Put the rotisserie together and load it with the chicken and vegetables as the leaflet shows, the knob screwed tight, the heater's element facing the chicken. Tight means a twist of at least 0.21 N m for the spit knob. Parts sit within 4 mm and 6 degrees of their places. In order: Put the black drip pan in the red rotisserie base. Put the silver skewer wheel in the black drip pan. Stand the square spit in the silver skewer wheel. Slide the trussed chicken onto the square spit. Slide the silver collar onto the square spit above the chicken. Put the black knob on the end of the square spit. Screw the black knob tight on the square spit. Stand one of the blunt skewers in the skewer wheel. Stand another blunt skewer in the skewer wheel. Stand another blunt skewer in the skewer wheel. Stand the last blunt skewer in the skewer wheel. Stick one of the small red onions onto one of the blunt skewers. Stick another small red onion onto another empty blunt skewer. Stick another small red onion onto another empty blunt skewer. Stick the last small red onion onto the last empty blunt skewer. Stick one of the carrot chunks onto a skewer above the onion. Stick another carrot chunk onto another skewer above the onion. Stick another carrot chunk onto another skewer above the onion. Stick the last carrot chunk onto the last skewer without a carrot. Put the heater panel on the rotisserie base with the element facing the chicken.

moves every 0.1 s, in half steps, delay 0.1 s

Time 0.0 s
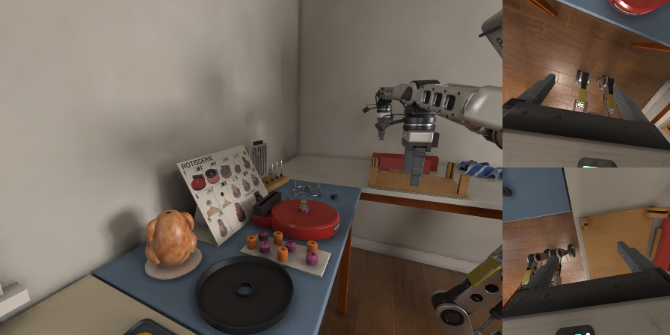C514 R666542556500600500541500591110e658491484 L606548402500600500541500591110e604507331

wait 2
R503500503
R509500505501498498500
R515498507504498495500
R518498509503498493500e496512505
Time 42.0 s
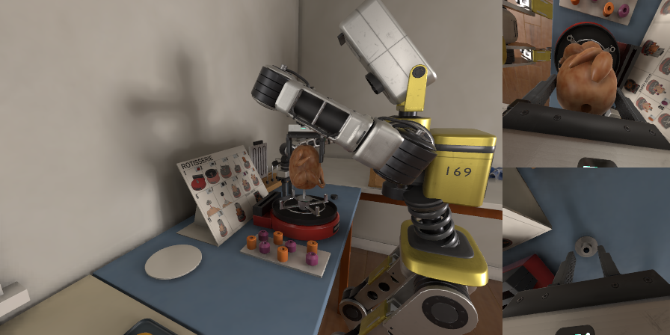C514 R541602514501600500563500577042e609530531 L547548455500600499413501549102e514488391

R500518500 L501540498
R501508498 L501526498
R500502500 L501512498
hold
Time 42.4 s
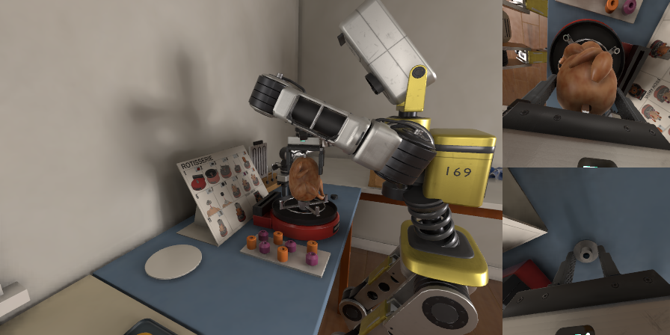C514 R540606515500600500564500577042e608533530 L546557455501600499413501549102e512492393

R500500500
R501500498500500500460 L500500500500500500514
R500500500500500500460
R500500500500500500463
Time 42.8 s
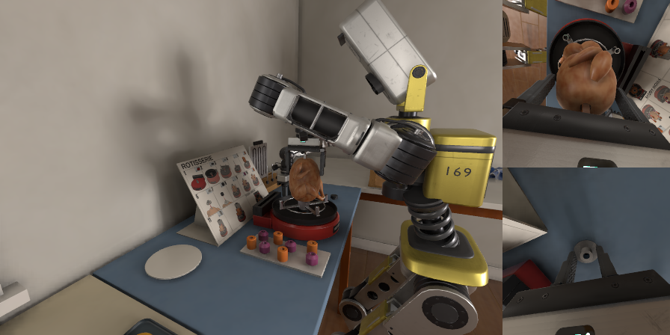C514 R540606514500600500563500577022e608533530 L547557455500600500413500549110e512493393

hold
L501498498
L500472500
L500442500
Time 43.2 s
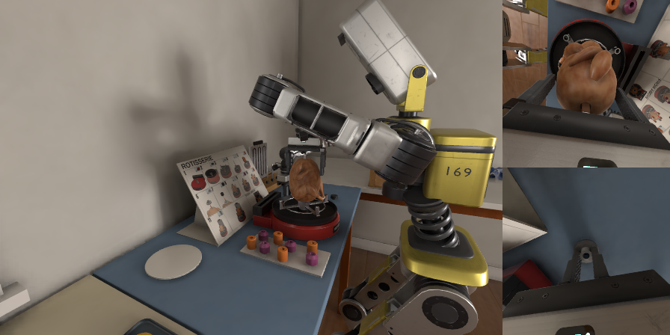C514 R540606515500600500563500577020e608533530 L547557455500600499413501549110e512493393

L500424500
R500496497 L497418497500498500500
R500474490500496500500 L482428481497492500500
R501446480499488502500 L463448460492486501500
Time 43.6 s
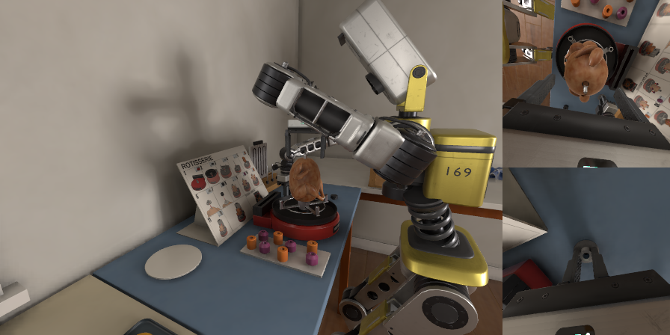C514 R540605514501600500563500578020e608533530 L546540454500600499412501548110e514487390

R500422464500480500500 L443474436489480501500
R500412452500474500500 L432494419486474502500e479498427
R500408443500470500500 L427504413486472502500e481502421
R501408444501470498500 L427504413486472502460e485508423
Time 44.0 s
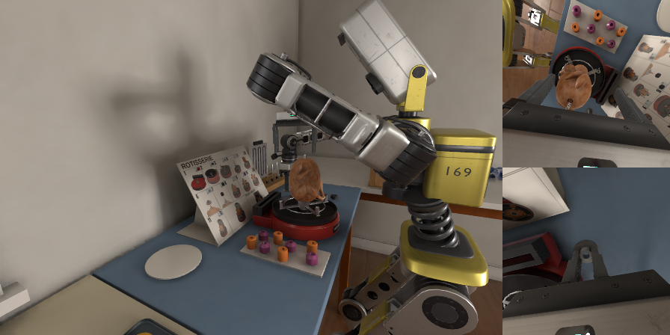C514 R540588505499600500550500587020e608526531 L533535439501600491405504532110e512485378

R501410444501470498500 L427504415483470502460e486512427
R501410444498470499500 L427504415483470502460e491514431
R501408444498470499500 L425504414485472503478e496514432
R501408444500470500500 L427504413485472503500e507498434
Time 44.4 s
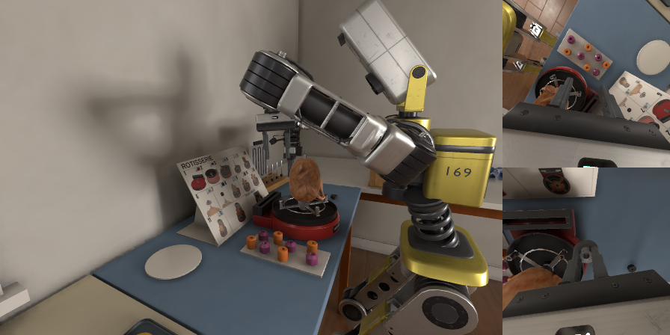C514 R541568493500600500528500596020e604518529 L517536420503598480401505510048e509487362

R500410443500470500500 L428504414486472502500e518484440
R500410443500472500500 L427504415486472502500e514494447
R501412442500470500500 L427502415485472503500e506510454
R500414439498470499500e468448466 L427502415485472503500e503516461
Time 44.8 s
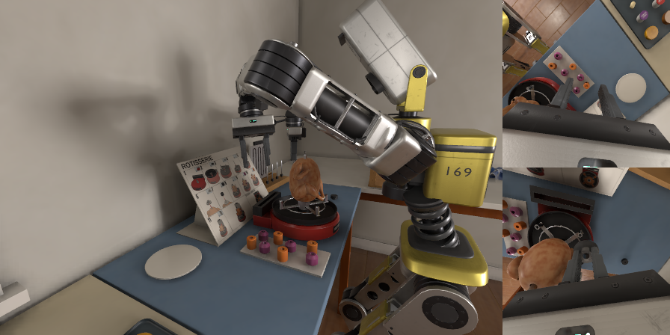C514 R541547480499600500506500600020e598508525 L501537401508595471401504487048e511487348

R500418433498468499500e471434459 L432504422486474502500e502516468
R502426427500466500500e471438453 L440502431487476503500
R501454422500468500500e465460457 L453500447490482502500
R502482424500470500500 L468500464492488501500
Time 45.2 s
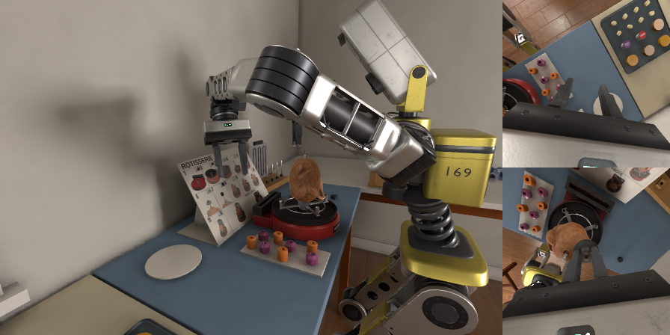C514 R542530463500600500478500598020e589494514 L487537384514592464406501467048e512491339

R499502440500476500500 L484502482
R500514459500484500500
R501512480499492502500 L500500500499500502500
hold
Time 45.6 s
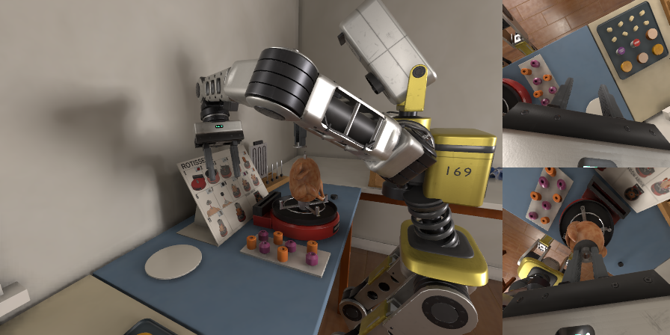C514 R542531453500600500465500594020e584493509 L485538381515591462406501465048e512491339

hold
hold
R510502503
R519506508
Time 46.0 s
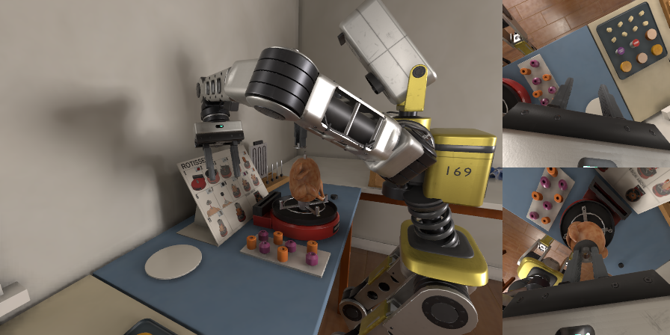C514 R542531453499600500465500594020e584493509 L485538381515591462407500464048e512491339

R524508509500500497500
R522508508
R512506504
R503504503
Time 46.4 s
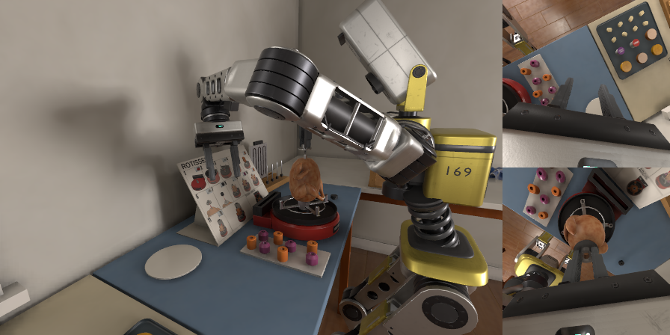C514 R547533455500600500465500594020e587494512 L485538381514591462406500465048e512491339

R500506500
R500508500
R500512500
R500518500
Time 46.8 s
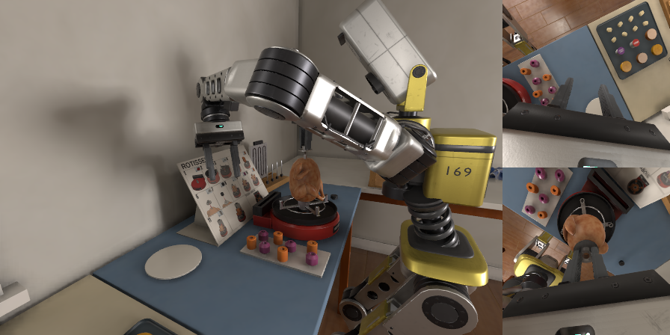C514 R547535455501600500465500594020e587495513 L485538381514591462406500465048e512491339

R500524500
R500528500
R500524500
R500518500
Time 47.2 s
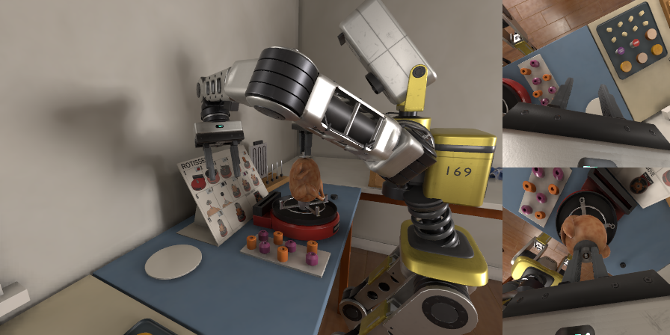C514 R547540455501600500465500594020e586498514 L485538381514591462406500465048e512491339

R500510500
hold
hold
R500500500500500500500
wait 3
R500500500500500500516
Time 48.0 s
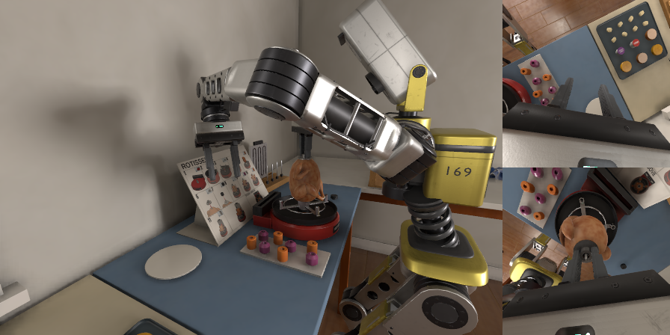C514 R547542455500600500465500594020e586499514 L485538381514591462406500465048e512491339

hold
hold
hold
R500490500
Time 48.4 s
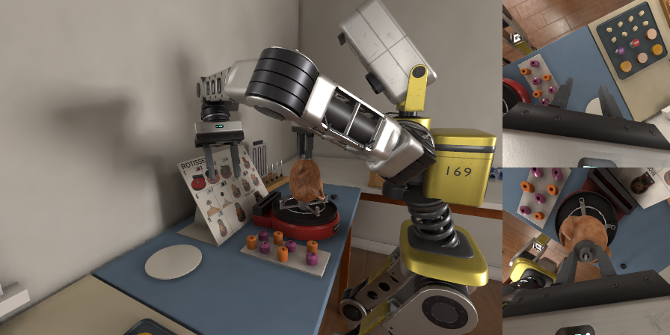C514 R547542455500600500465500594036e586499514 L485538381514591462407500465048e512491339

R502468501
R513452513500508500500
R534454540500528500500
R551478564500544500500
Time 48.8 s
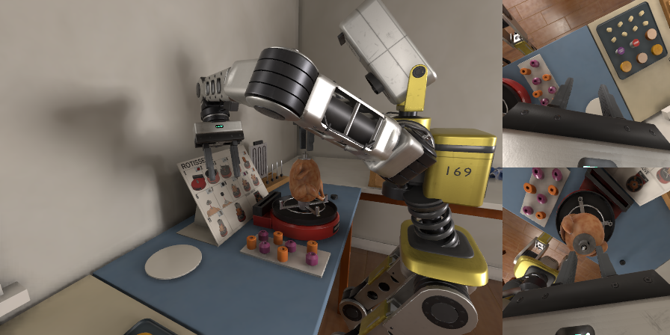C514 R549534457500600500470500595036e588496514 L484538381515591462407500465048e512491339

R556516571500548500500e581510552
R554548567500548500514
R552564560500546500500
R549572557500544497500
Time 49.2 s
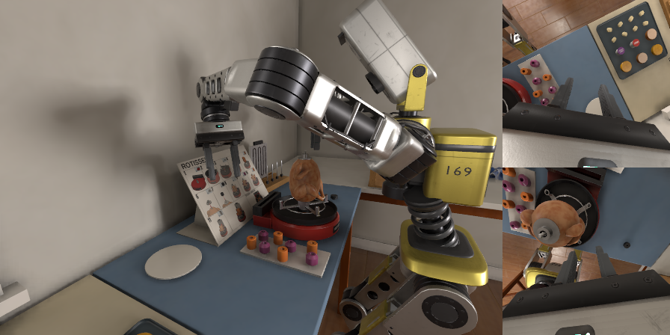C514 R561540472499600500506500600036e604498525 L485538381515591462407500465048e512491339

R547574556500542497500
R547574556500542500500
R546574555500544500500
R546574555501544498500
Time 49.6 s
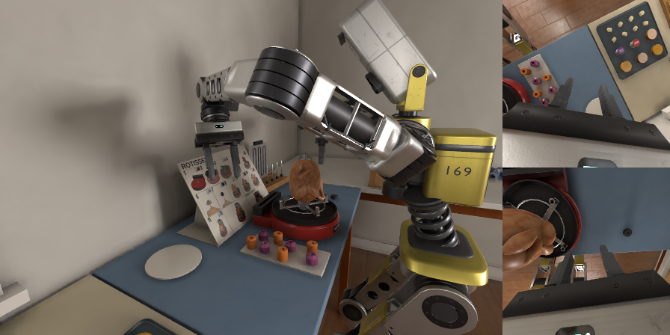C514 R571556485500600499538501592050e622509532 L485538381515591462407500465048e511491339

R546574555501542498500
R547572556500542500500
R547572556502542501500
R546574555502542501500
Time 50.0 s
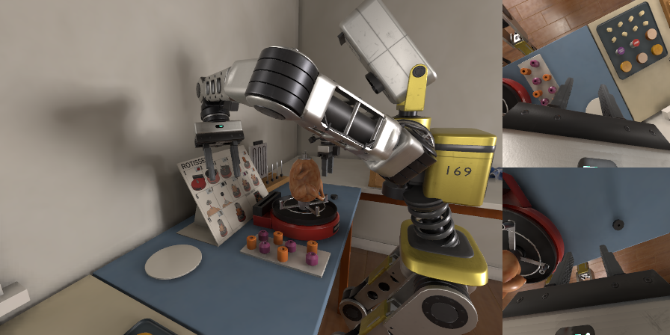C514 R581572497500600499567500575050e641519534 L485538381515591462407500465048e511491339

R544574556500544500500
R543570555500542500500
R541564548501538498500
R534554540501532498500
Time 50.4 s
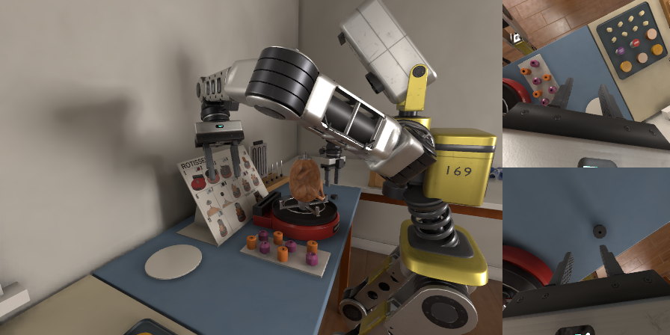C514 R591589509500600499587500550050e659524529 L485538381515591462407500465048e511491339

R526540531500522500500
R516526521502514501500
R508512509502508501500
R502502501500502500500
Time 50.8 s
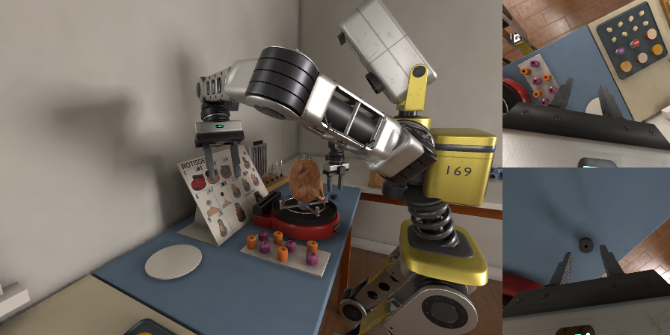C514 R596597515500600500593500536050e665525526 L485538381514591462407500465048e511491339

hold
hold
R497514500
R496530502
R497536503
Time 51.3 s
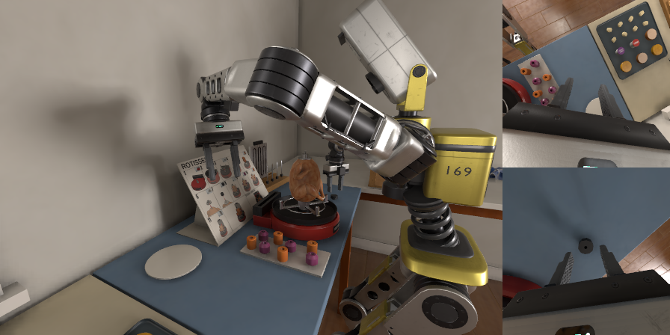C514 R596599515500600500594500535050e664525526 L485538381514591462406500465048e511491339

R500532500
R500524500
R500516500
R500510500
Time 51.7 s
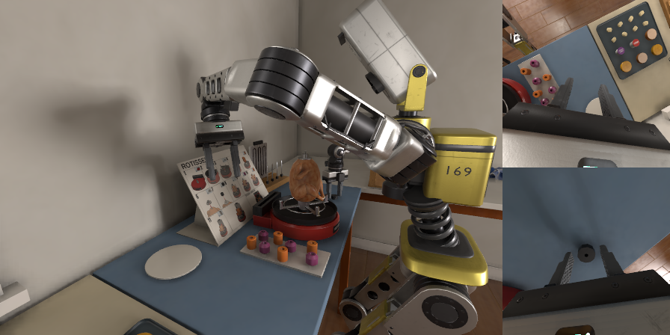C514 R596605516500600500594500535050e663526527 L485538381514591462406500465048e512491339

R500504500500500500460
R500502500500500500460
R500500500500500500460
R500500500500500500490
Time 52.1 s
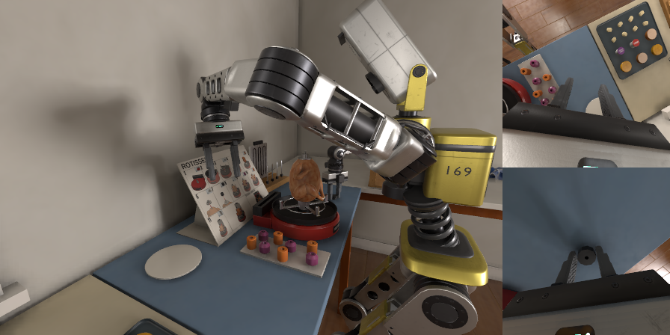C514 R596606516500600500594500535029e662526527 L485538381514591462406500465048e512491339

R498496499500498500490
R492474491500492500490
R484448479500484500500
R470432463500470500500
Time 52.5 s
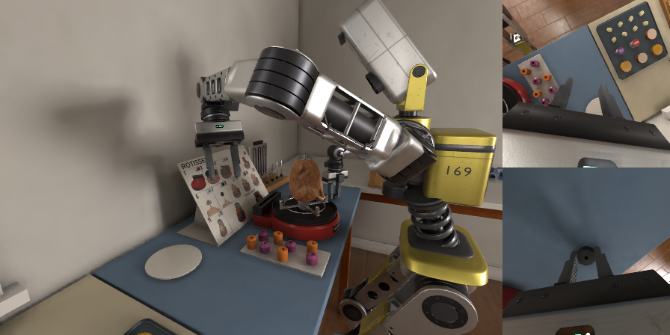C514 R595604515500600500593500538029e662526527 L485538381514591462406500465048e512491339

R459424452500456500500
R454420445500452500500e440482524 Le500502500
R454420445500452500500
R453420447500452500500
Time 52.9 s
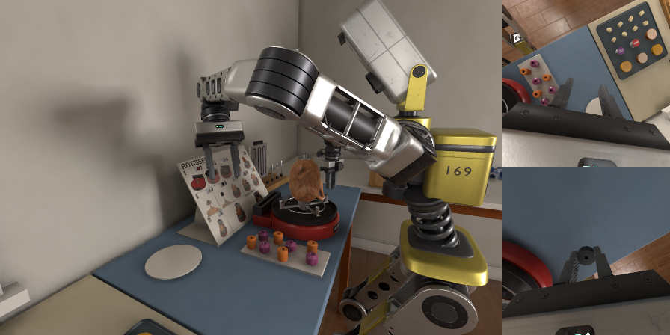C514 R587587505500600500578500563029e654524531 L485538381514591462406500465048e511491339

R454420445498452499500
R454420445498454499500
R454420445498454499500
R453420447500452500500e415448493
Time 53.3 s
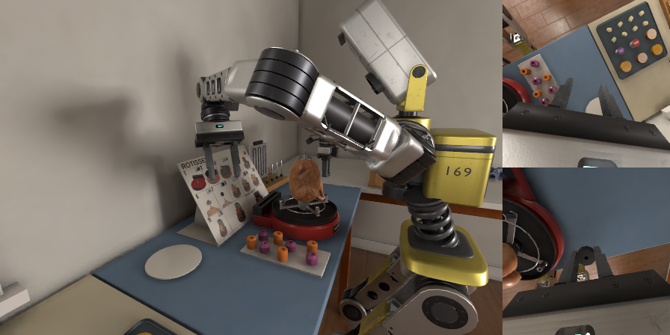C514 R577569493500600500550500587029e636517534 L485538381514591462406500465048e511491339

R453420447500452500500
R453420444500454500500
R453422444500454500500
R453422444499452502500
